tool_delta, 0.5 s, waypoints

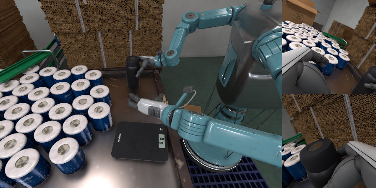R -40 452 683, -77 48 -42, -48 0 87, 96, tips 15 -12 123, 21 106 124, 4 106 125. L 26 385 402, -6 41 91, 100 0 6, 96, tips 15 12 123, 21 -106 124, 4 -106 125. Camera 565, 1 68 73, 100 -1 0

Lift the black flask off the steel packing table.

R500500500500500500487t500510501i500490501m500490500 L500500500
